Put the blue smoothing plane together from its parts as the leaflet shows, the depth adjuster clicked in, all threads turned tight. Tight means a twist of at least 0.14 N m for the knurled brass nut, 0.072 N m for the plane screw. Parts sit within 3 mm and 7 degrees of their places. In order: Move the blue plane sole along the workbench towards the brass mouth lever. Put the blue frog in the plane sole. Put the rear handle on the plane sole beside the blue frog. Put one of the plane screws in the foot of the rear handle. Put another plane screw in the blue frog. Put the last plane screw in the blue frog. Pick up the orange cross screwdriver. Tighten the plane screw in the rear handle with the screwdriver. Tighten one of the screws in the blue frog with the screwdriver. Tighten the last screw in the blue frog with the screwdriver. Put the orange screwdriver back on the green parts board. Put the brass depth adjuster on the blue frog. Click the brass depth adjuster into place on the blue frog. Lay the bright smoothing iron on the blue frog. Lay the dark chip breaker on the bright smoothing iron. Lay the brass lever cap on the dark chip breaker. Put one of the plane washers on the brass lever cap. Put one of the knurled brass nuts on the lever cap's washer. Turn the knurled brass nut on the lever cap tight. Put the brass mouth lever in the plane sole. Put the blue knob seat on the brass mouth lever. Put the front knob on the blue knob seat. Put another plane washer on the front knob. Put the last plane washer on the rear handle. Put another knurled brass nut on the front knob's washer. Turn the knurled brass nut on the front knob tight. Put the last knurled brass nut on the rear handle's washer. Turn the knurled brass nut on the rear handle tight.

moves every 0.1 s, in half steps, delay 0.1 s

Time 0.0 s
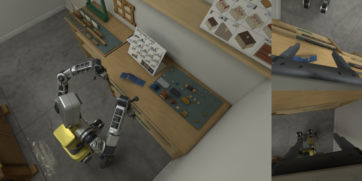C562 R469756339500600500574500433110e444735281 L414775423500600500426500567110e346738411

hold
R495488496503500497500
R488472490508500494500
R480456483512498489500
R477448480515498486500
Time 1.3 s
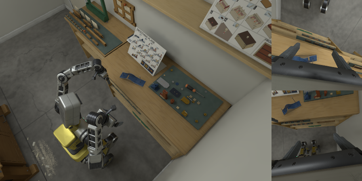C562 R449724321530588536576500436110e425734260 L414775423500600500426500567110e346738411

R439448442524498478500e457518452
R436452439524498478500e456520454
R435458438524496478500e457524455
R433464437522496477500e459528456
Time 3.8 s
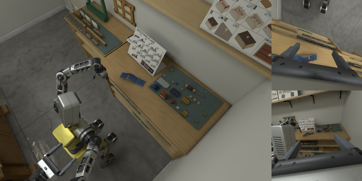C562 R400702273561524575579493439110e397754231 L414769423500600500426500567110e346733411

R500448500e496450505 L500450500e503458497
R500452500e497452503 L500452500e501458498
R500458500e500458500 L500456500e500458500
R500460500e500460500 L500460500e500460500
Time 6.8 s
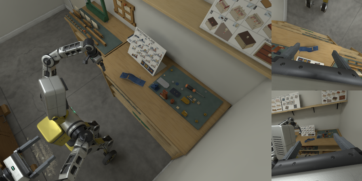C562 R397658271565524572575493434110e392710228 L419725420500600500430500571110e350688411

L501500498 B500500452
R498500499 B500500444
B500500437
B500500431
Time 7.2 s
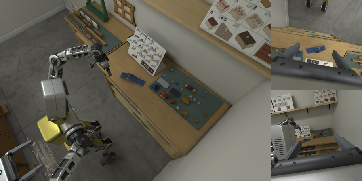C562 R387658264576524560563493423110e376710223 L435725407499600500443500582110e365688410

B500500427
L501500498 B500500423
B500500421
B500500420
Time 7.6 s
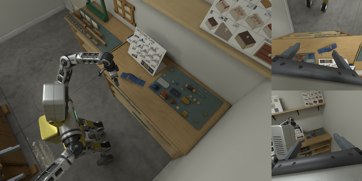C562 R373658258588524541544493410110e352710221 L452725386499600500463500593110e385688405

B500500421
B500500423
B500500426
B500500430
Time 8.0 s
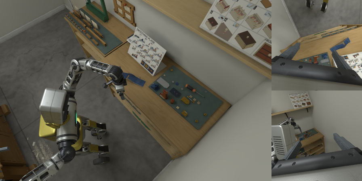C562 R357658255595524519522493403110e328710224 L464725362499600500486500599110e403688396

B500500436
B500500443
L500498503 B500500451
B500500459
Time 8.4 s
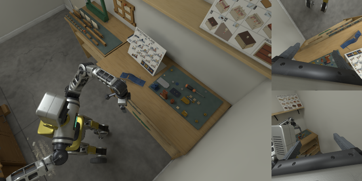C562 R345658256597524502504493400110e311710230 L469725342500600500504500600110e415688386

B500500468
B500500478
B500500489
R503500500 L500500503 B502500497
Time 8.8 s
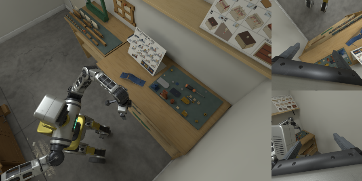C562 R340658257597524495497493400110e304710234 L470725334500600500511500599110e419688382

B510500500
B520500500
B531500500
B540500500
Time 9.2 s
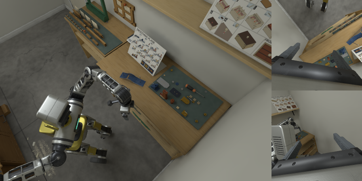C562 R347658256597524495497493400110e312710233 L477725333500600500511500599110e427688381

B549500500
B556500499
B561500499
B564500500
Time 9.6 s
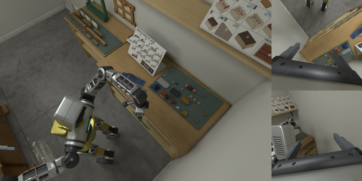C562 R371658254597524495497493400110e336710230 L501725331500600500511500599110e451688379

B566500500
B567500500
B566500499
B562500499
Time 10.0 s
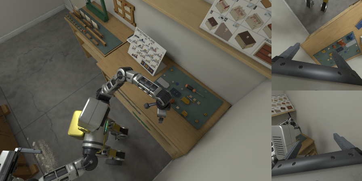C562 R400658250597524495497493400110e365710227 L530725327500600500511500599110e480688375

B557500500
B551500500
B544500500
B535500500
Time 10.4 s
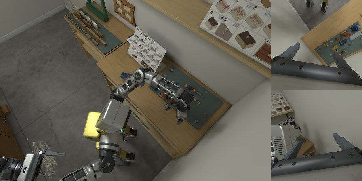C562 R423658248597524495497493400110e387710225 L553725325499600500511500599110e502688373

B525500500
B515500500
B505500502
B500500511
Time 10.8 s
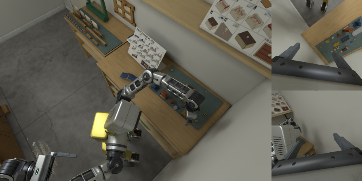C562 R431658247597524495497493400110e395710224 L561725324499600500511500599110e510688372

B499500527
B500500544
L503502503 B501500557
B501500565
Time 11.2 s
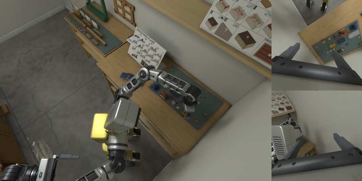C562 R438658246597524507509493401110e406710219 L558725338500600500499500600110e502688380

L499500502 B500500567
R500500500 B500500564
B500500556
B500500544
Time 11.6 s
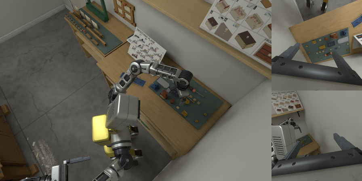C562 R452658246594524525528493404110e425710213 L551725360500600500480500598110e488688390

B500500529
L500500497 B500500512
R498500499
R498500499
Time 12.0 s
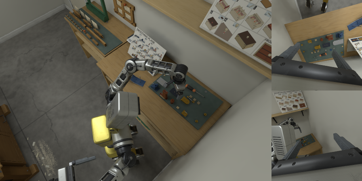C562 R455658247592524530533493406110e430710212 L549725365500600500475500597110e484688392

hold
hold
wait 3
L504500501500500497500
L509502502500500494500
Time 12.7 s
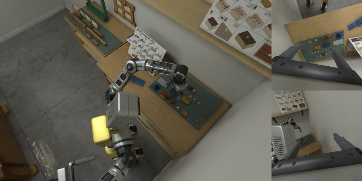C562 R455658247592524530533493406110e430710212 L549725365500600500475500597110e484688392

L515504505499502492500
L522506508501502490500
L529506509500502484500
L535506512500504482500
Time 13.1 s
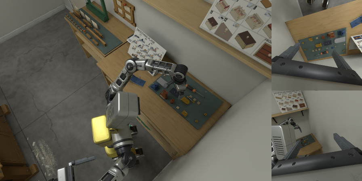C562 R455658247592524530533493406110e430710212 L553726366507600500476501597110e484688394

L541504514501506477500e502510523
L546504514501506474500e503514527
L552500516499508470500e500512527
L557496517500510466500e496512529
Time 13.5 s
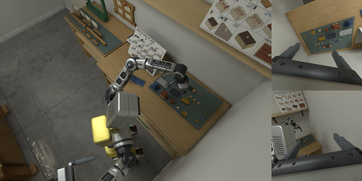C562 R455658247592524530533493406110e430710212 L562727369524597500480505598110e484691399

L561490516502510462500e495514530
L563484515501512459500e497516531
L565476514501514456500e495518533
L563468513502516452500e493520536
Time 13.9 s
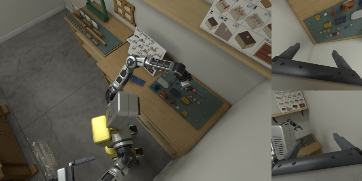C562 R455658246592524530533493406110e430710212 L575724373551586497491508599110e484694405

L559456509503518447500e491520537
L554444505505520446500e492522540
L547436504507522443500e492524540
L537428500507524440500e486528541
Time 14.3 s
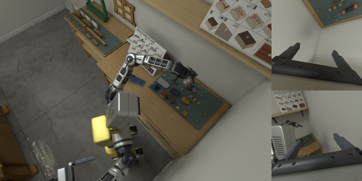C562 R455658247592524530533493406110e430710212 L588714374579560490508505600110e482699413

L524424497508526438500e485530542
L509424492510528437500e485532542
L493432486513530437500
L475440481517532438500
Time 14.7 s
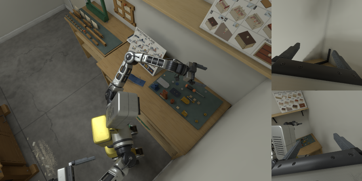C562 R455658247592524530533493406110e430710212 L592698373595520475527489596110e479706422

L456448475520536438500
L439460473524538439500
L425472483531534440500
L417486495540528439500e460538540
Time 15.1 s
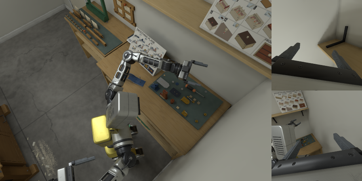C562 R455658247592524530533493406110e430710212 L581688368586484451539458582110e473715432

L413498506548520438500e456542539
L415514516554514441500e453546536
L418530521558508442500e448542532
L419544523560506443500e445544529
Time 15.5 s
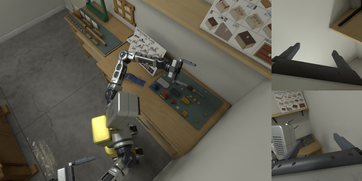C562 R455658247592524530533493406110e430710212 L563689370567472431520418553110e462724440

L421558521563506446500e444544525
L425576522566504451500e442544521
L430590526569504457500e442538515
L436602532571504461500e437534512
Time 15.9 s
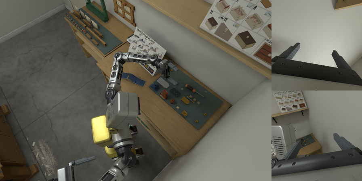C562 R455658247592524530533493406110e430710212 L545703374555485418485401507110e449734444

L440610538573504465500e437538509
L444616547575502472500
L449620556574502479500
L451620563574502485500
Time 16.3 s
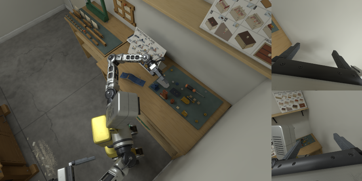C562 R455658247592524530533493406110e430710212 L532727383554519418462418457110e435741445

L450618573573502492500
L449610583572500496500
L448602590568500501500
L444594592566498507500
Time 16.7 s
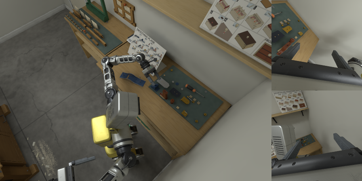C562 R455658247592524530533493406110e430710212 L521752400555556438457455422110e421746443

L440584596565496511500
L437572597561496516500
L433560595557496517500
L431548591552494519500
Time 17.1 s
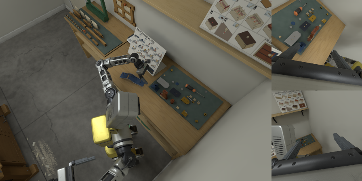C562 R455658247592524530533493406110e430710212 L507770421550582472462492408110e410749438

L428536586547492519500
L429528579543492521500
L431520573538492523500
L434512564534492522500
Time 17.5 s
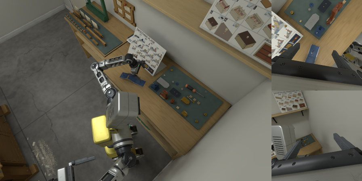C562 R455658247592524530533493406110e430710212 L492777439537593505466518408110e402749434

L437506557531492519500
L442502548527492518500e479500484
L447500539522492517500e482506487
L456498533519492514500
